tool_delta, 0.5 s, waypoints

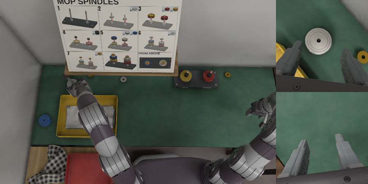R 543 1155 281, 0 100 -1, -98 0 19, 49. L -335 1228 461, -39 80 45, 75 0 66, 72. Base. Camera 1287, 0 95 32, 100 1 0

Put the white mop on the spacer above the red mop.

R500500500500500500500 L518492521501501499500 B500500500
